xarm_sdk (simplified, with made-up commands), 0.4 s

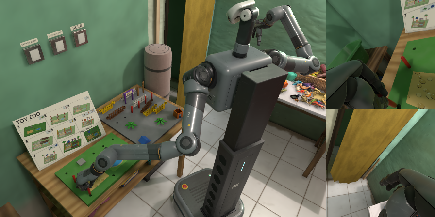R 359 -451 485, 0 -1 -100, 92 -39 0, 96, tips 17 -13 122, 29 106 123, 6 107 125, -18 107 121. L 51 775 102, -2 3 -100, -28 -96 -2, 1, tips 17 -37 123, 24 -53 124, 6 -56 125, -14 -43 56. Base. Camera -659 782 1107, 67 -38 -64, -47 -88 3
right.set_servo_cartesian([359.4, -451.2, 485.1, 179.9, 0.4, 67.2])
right.set_gripper_position(850)
right.move_thumb(16.9, -12.7, 121.9)
right.move_index(29.1, 106.0, 123.5)
right.move_middle(5.6, 107.0, 124.6)
right.move_ring(-18.0, 106.8, 121.1)
left.set_servo_cartesian([51.1, 775.4, 102.0, -178.7, 1.4, -16.2])
left.set_gripper_position(12)
left.move_thumb(16.9, -36.8, 123.1)
left.move_index(24.0, -52.9, 124.1)
left.move_middle(5.6, -56.4, 124.6)
left.move_ring(-13.6, -42.9, 56.3)
base.move(0.0, 0.0, 0.0)

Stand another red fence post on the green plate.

right.set_servo_cartesian([359.6, -451.0, 485.3, 179.9, 0.4, 67.2])
right.move_thumb(16.8, -12.7, 121.9)
left.set_servo_cartesian([54.3, 774.2, 86.6, -178.1, 1.8, -16.1])
left.set_gripper_position(0)
left.move_thumb(17.7, -48.5, 119.3)
left.move_index(24.0, -48.8, 122.9)
left.move_middle(5.6, -49.0, 121.2)
left.move_ring(-13.4, -42.5, 56.6)
